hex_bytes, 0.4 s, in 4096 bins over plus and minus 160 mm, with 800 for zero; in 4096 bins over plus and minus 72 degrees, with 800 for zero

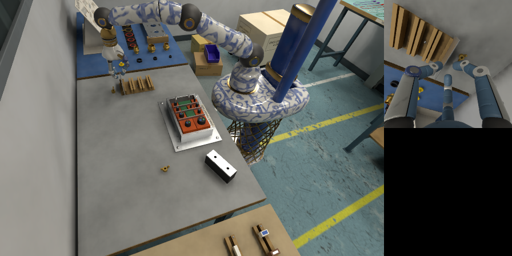R -314 608 831, 0 100 0, -95 0 -32, 24, tips 0 -20 147, 17 10 146, -18 10 146. Base. Camera 705, 5 77 64, 100 -7 0

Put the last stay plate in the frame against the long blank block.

8087DA89E8008007F9D5080080E7F87F17F97FF80F7F9800800800800
